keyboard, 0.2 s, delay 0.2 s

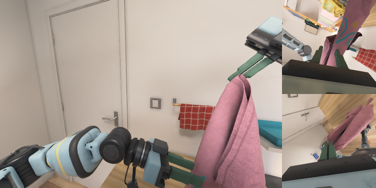R 239 7 256, -57 75 34, 50 65 -58, 3. L 131 240 218, 95 27 -16, 12 14 98, 40. Base. Head 20 10. Camera 605, 0 17 98, 100 0 0

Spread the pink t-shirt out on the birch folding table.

R> x3 L> d2 f2 w3 e3 x5
